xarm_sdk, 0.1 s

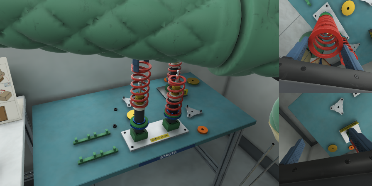R 627 -73 381, 0 0 -100, 25 97 0, 106. L 540 369 401, -1 -1 -100, 71 -70 0, 77. Camera -136 605 744, 79 -27 -55, -31 -95 2
right.set_servo_cartesian([626.8, -72.7, 380.9, -179.9, 0.0, 165.2])
right.set_gripper_position(817)
left.set_servo_cartesian([539.6, 368.8, 401.0, 180.0, 0.5, 45.3])
left.set_gripper_position(596)

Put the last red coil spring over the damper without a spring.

right.set_servo_cartesian([626.8, -72.7, 381.0, -179.9, 0.0, 165.3])
left.set_servo_cartesian([539.8, 369.4, 398.0, 180.0, 0.4, 45.3])
left.set_gripper_position(528)
